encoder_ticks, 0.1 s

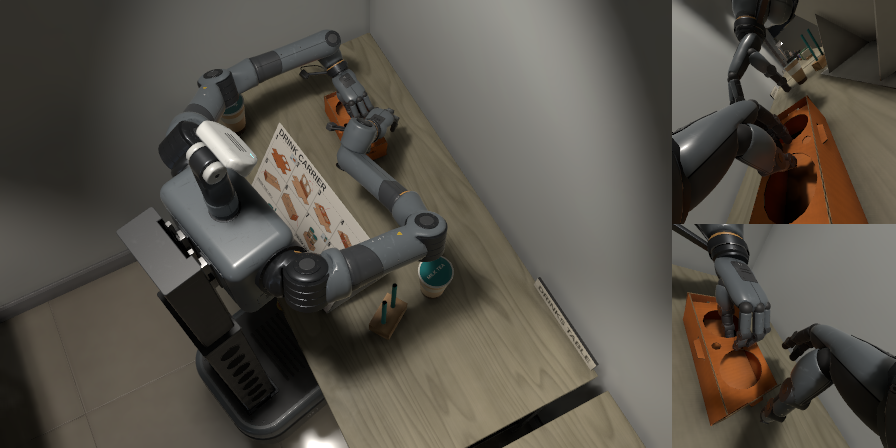R joints 73 31 -90 100 28 -61 86, 567 110 119, 11 4 -99, 93 34 12, 89, tips 17 -8 123, 29 104 124, 6 93 125, -15 79 122. L joints 41 48 -35 64 120 -81 -90, 581 218 64, -2 -38 -92, 7 92 -38, 16, tips 17 -29 125, 25 -63 125, 6 -60 121, -14 -63 121. Torso joints 698. Base. Camera -148 -685 1792, 24 35 -90, 77 -64 -4
2884,2397,1028,3191,2368,1350,3026,89,17,-8,123,29,104,124,6,93,125,-15,79,122,2513,2591,1649,2773,3417,1125,1025,16,17,-29,125,25,-63,125,6,-60,121,-14,-63,121,698,0,0,2048

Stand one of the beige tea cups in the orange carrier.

2884,2396,1028,3188,2369,1352,3024,96,17,-12,122,29,106,124,6,107,125,-17,101,122,2516,2584,1644,2762,3412,1124,1024,13,18,-34,123,25,-63,125,6,-63,125,-14,-63,121,698,0,0,2048
